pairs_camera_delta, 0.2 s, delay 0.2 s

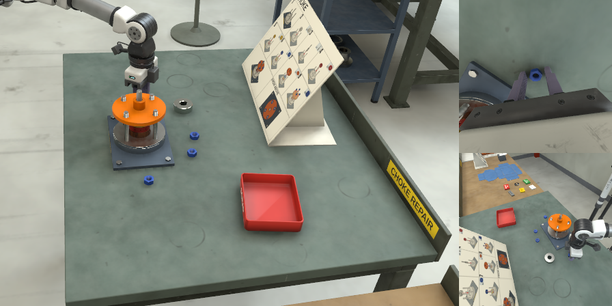R -248 -148 1562, -10 78 62, 32 -57 76, 36. Base. Camera 896, 10 -78 -62

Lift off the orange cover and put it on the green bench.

position x=+3 y=-19 z=-16 rotation rx=-0.2 ry=+1.9 rz=+1.5 grip=+12
